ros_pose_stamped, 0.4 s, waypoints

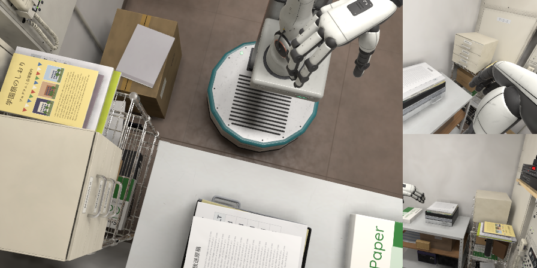R 367 28 260, 43 3 -90, 41 -90 16, 131, tips 21 -9 176, 30 142 178, 6 143 178, -18 144 173, -40 143 148. Camera 732 -176 1087, -19 -5 -98, -24 97 0
pose: {position: {x: 0.3666, y: 0.0281, z: 0.2595}, orientation: {x: 0.950, y: 0.221, z: 0.220, w: 0.034}}
gripper: {position: 0.1306}
thumb: {thumb_x: 0.0214, thumb_y: -0.0094, thumb_z: 0.1765}
index: {index_x: 0.0298, index_y: 0.1416, index_z: 0.1783}
middle: {middle_x: 0.0057, middle_y: 0.1432, middle_z: 0.1779}
ring: {ring_x: -0.0177, ring_y: 0.1435, ring_z: 0.1727}
little: {little_x: -0.0398, little_y: 0.1428, little_z: 0.1480}

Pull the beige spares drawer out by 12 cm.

pose: {position: {x: 0.4254, y: -0.0202, z: 0.2464}, orientation: {x: 0.952, y: 0.199, z: 0.204, w: 0.111}}
gripper: {position: 0.0955}
thumb: {thumb_x: 0.0214, thumb_y: 0.0094, thumb_z: 0.1767}
index: {index_x: 0.0298, index_y: 0.1235, index_z: 0.1784}
middle: {middle_x: 0.0057, middle_y: 0.1236, middle_z: 0.1779}
ring: {ring_x: -0.0177, ring_y: 0.1239, ring_z: 0.1727}
little: {little_x: -0.0389, little_y: 0.1353, little_z: 0.1517}
